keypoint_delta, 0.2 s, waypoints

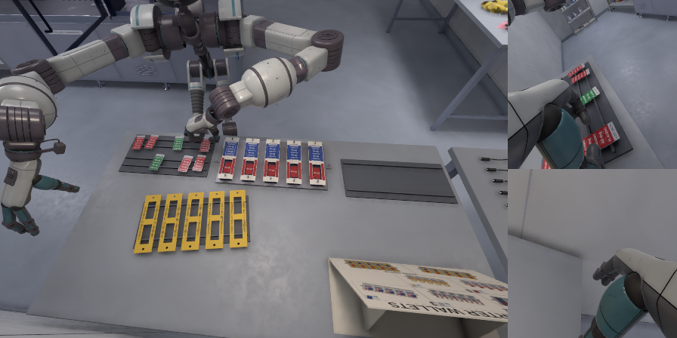R -595 602 289, 0 100 0, -44 0 -90, 119, tips 21 -14 152, 30 130 154, 6 130 155. L -224 721 638, 0 100 0, 100 0 -6, 22, tips 24 -29 133, 25 -88 136, 9 -55 92. Base. Camera 761, -2 82 57, 100 3 0

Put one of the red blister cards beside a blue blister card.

R500500500t500500500i500500500m500500500 L499521501496500500505500499t500500500i500501500m500500500 B500500500
